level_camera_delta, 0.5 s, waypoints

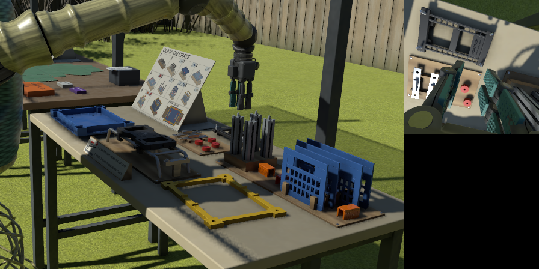R 152 408 1864, 1 100 -1, 51 -2 -86, 36. Base. Camera 562, 1 27 96, 100 -5 0

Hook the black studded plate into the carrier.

R515570571500499499500 B500500500
